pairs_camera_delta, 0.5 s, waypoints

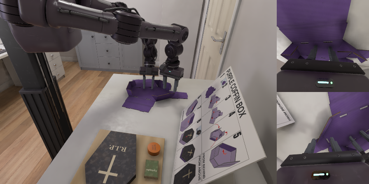R 168 -22 866, 1 84 54, -80 -31 51, 50. L 60 -30 982, -5 100 7, 99 6 -13, 38. Base. Camera 1320, -2 -84 -54

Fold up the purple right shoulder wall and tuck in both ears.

R: position x=+1 y=+38 z=+25 rotation rx=-0.2 ry=-17.1 rz=-11.0 | L: position x=-1 y=+7 z=+4 rotation rx=+0.4 ry=+0.1 rz=+0.0 grip=-1 | base forward=+0 left=+0 turn_left=+0.0
